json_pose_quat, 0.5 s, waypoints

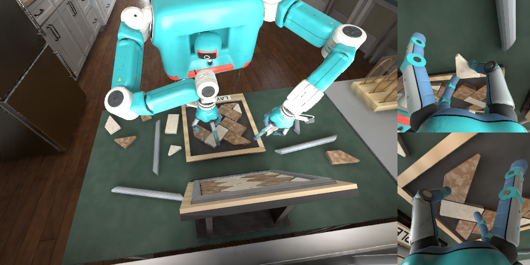R 378 -89 56, 0 0 -100, -17 99 0, 63, tips 0 -38 123, 92 0 112, 0 38 123, -96 0 109. L 452 152 57, -23 -8 -97, 91 34 -24, 29, tips 0 21 124, 82 0 118, 0 -22 125, -83 0 118. Base. Camera 812 -196 629, -58 9 -81, 23 97 -5
{"right": {"position": [0.378, -0.089, 0.056], "rotation": [0.001, -0.085, 0.996, -0.001], "gripper": 0.063, "thumb": [0.000, -0.038, 0.123], "index": [0.092, 0.000, 0.112], "middle": [0.000, 0.038, 0.123], "ring": [-0.096, 0.000, 0.109]}, "left": {"position": [0.452, 0.152, 0.057], "rotation": [0.072, -0.568, -0.814, 0.098], "gripper": 0.029, "thumb": [0.000, 0.021, 0.124], "index": [0.082, 0.000, 0.118], "middle": [0.000, -0.022, 0.125], "ring": [-0.083, 0.000, 0.118]}, "base": [0.000, 0.000, 0.000]}

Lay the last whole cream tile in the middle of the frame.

{"right": {"position": [0.377, -0.089, 0.056], "gripper": 0.064, "index": [0.095, 0.000, 0.109]}, "left": {"position": [0.451, 0.152, 0.058], "rotation": [0.072, -0.567, -0.815, 0.098], "gripper": 0.015, "thumb": [0.000, 0.013, 0.121], "middle": [0.000, -0.011, 0.121], "ring": [-0.083, 0.000, 0.119]}, "base": [-0.004, 0.014, -0.260]}
